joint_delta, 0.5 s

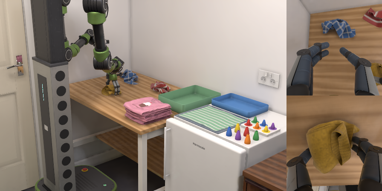R joints -40 9 72 36 -58 116, 409 123 17, 0 0 -100, 1 -100 0, 89, tips 0 -54 146, 12 52 147, -12 52 147. L joints 27 -6 113 46 -96 49, 518 320 206, 64 6 -77, -11 -98 -17, 27, tips 0 23 146, 12 -21 146, -12 -21 146. Torso joints 757. Base. Camera -1149 -2206 956, 59 74 -33, 78 -62 0

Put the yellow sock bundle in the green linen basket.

R500500500500500500461t500520500i500478500m500478500 L500500500500500500501i500500500m500500500 B500500500
